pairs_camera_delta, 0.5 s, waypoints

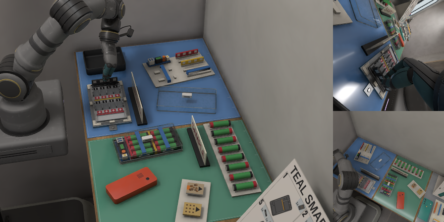R -197 -108 1644, -34 76 56, 22 64 -74, 0, tips 13 33 105, 13 47 106, 5 38 54. Base. Camera 1043, 1 -75 -66

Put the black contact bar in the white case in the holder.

position x=+0 y=+8 z=+8 rotation rx=-0.9 ry=+1.2 rz=+0.4 thumb thumb_x=+2 thumb_y=+9 thumb_z=-3 index index_x=+1 index_y=-9 index_z=-3 middle middle_x=+0 middle_y=+0 middle_z=+0 | base forward=+0 left=+0 turn_left=+0.0
